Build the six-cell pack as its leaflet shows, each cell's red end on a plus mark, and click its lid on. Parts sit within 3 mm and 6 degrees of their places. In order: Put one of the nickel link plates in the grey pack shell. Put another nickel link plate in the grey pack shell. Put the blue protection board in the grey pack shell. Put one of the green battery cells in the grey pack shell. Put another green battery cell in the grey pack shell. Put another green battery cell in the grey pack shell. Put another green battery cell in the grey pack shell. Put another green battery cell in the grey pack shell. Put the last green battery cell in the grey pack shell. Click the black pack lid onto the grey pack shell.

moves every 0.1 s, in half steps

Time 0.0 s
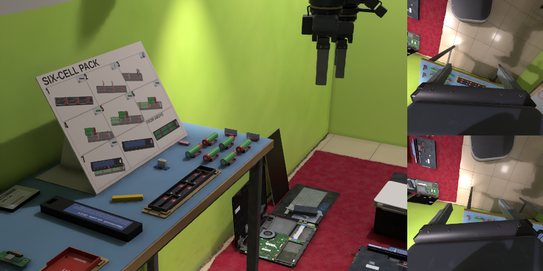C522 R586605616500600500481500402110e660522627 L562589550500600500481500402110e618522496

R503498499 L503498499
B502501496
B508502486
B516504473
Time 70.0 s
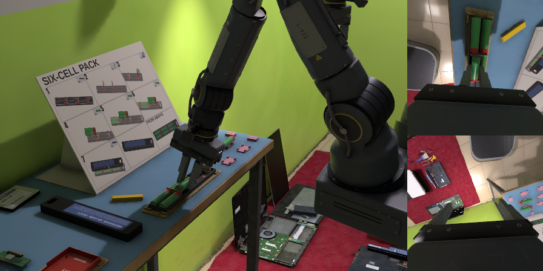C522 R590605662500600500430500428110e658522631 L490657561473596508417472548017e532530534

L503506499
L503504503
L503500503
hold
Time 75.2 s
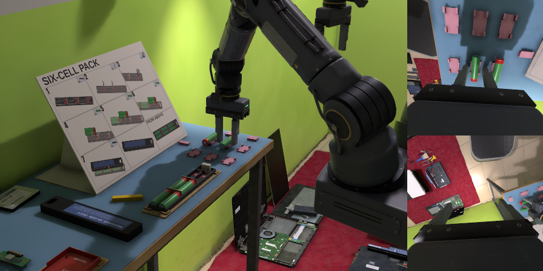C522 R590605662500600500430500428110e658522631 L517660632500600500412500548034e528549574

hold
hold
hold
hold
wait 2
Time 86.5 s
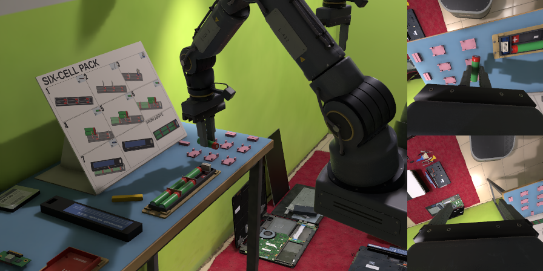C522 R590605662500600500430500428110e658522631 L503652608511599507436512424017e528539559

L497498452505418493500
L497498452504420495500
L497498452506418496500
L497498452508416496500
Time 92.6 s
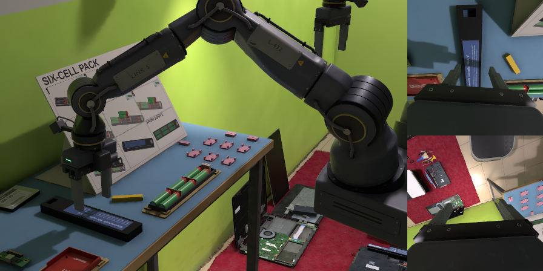C522 R590605662500600500430500428110e658522631 L442653531499600499560502580067e508560555

L490510492503484499500
L499508497
L500504500
L502502501
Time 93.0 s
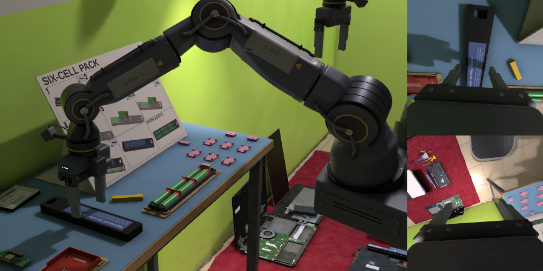C522 R590605662500600500430500428110e658522631 L440655529500600500551500586067e506563553

hold
hold
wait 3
L504498501
hold
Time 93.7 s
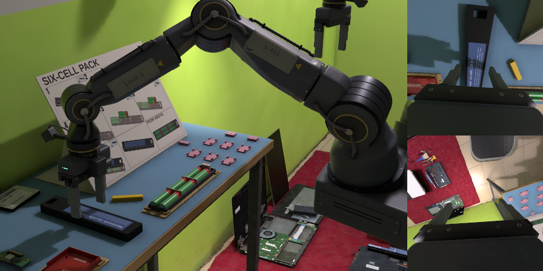C522 R590605662500600500430500428110e658522631 L440656529500600500552500586067e506563554

hold
hold
L502508501
L502518501
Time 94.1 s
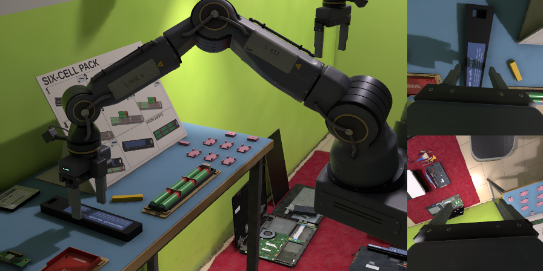C522 R590605662500600500430500428110e658522631 L440657530500600500552500586067e506563554

L502522501
L503518499
L503512499
L503506499
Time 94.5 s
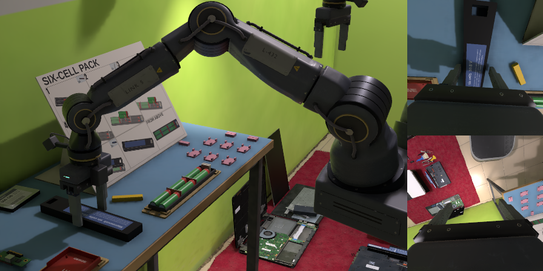C522 R590605662500600500430500428110e658522631 L440661530500600500552500586067e505565554

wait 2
L502498501500500500460
L502498501500500500460
L503498499499500502460
hold
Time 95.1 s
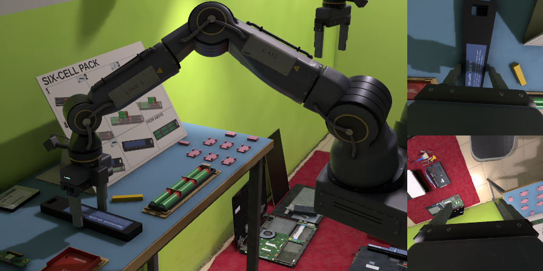C522 R590605662500600500430500428110e658522631 L440661530500600500552500586067e505565554

hold
L502498501500500500460
L502498501501500498490
L502498501500500500490
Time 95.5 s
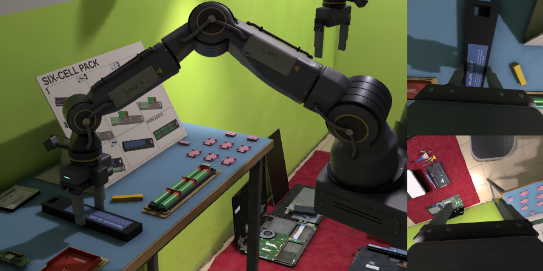C522 R590605662500600500430500428110e658522631 L440661530500600500552500586051e505565554

L502498501500500500490
hold
hold
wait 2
L506482500
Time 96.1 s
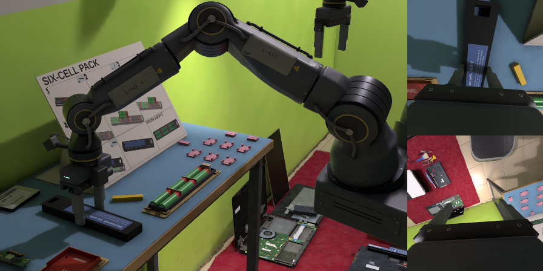C522 R590605662500600500430500428110e658522631 L440661530500600500552500585050e505565554

L517466500
L542458501
L566462499
L588470503500510500500
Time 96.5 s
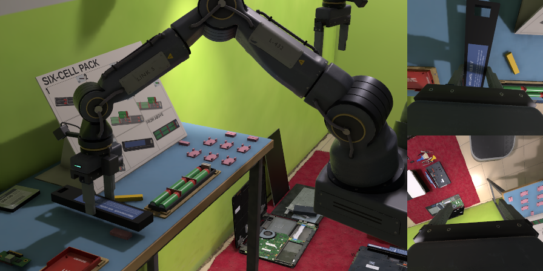C522 R590605662500600500430500428110e658522631 L448654530500600500552500586050e511556555

L599480505497526501500
L605490511495546502500
L603496517495560502500
L601498527494568504500
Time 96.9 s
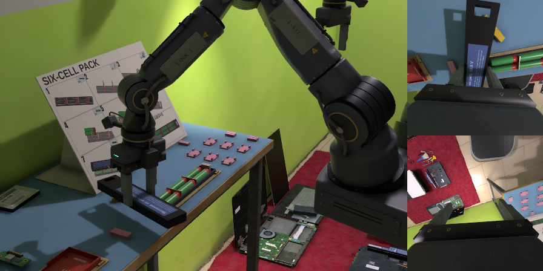C522 R590605662500600500430500428110e658522631 L469651532497600498575504566050e525540555

L597498538494572504500
L585498553496572505500
L572498570498570506500
L553498582498572506500
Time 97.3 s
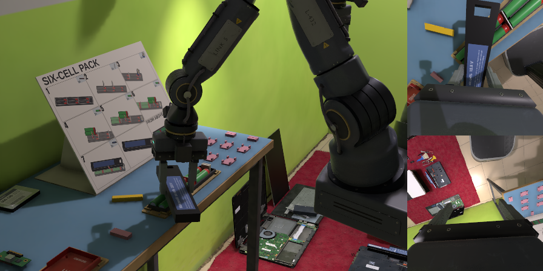C522 R590605662500600500430500428110e658522631 L488651543491600498598509519050e538529551

L528498585498570506500
L509498578500570506500
L498498568502568507500
L494498551504552506500
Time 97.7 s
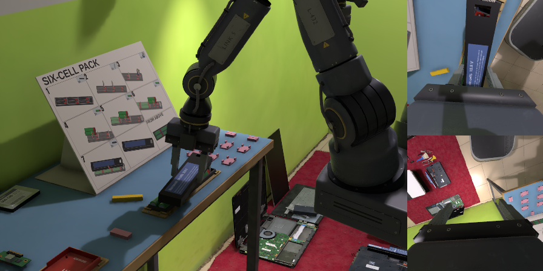C522 R590605662500600500430500428110e658522631 L491651560486599503594514468050e541528551

L493498536503536503500
L497502518501518503500
L500504504
L501504498
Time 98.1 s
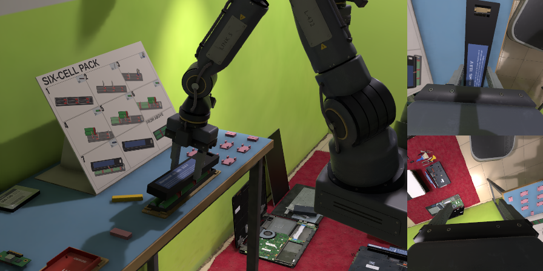C522 R590605662500600500430500428110e658522631 L490652565485599506586516452050e540528551

L501502498
L503502499
hold
hold
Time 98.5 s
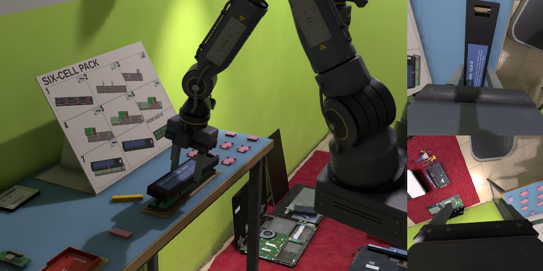C522 R590605662500600500430500428110e658522631 L490653565485599506587516453050e540529551

hold
hold
hold
L501500498
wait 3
L501506498500498500500
L499512497503496499500
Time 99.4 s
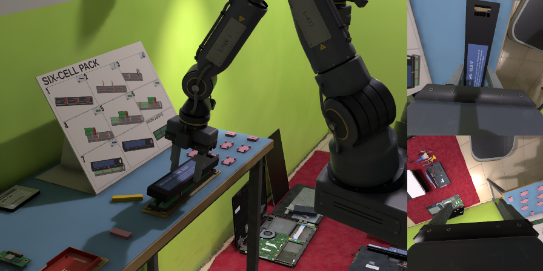C522 R590605662500600500430500428110e658522631 L490653564485599506587516453050e539529551

L499514497
L499510497
L499506497498500499500
L496502499497500497500
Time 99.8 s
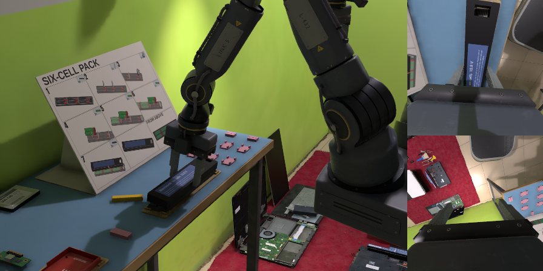C522 R590605662500600500430500428110e658522631 L489656564486599506588515455050e536530552

L496500499493500489500
L499502497492500482500
L500504500494500483500
L502504501494500487500
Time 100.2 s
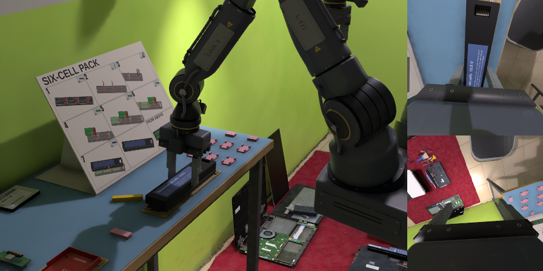C522 R590605662500600500430500428110e658522631 L489657564496600501589504454050e534533555

L504504500496500492500
L504506500
L503508499
L501510498
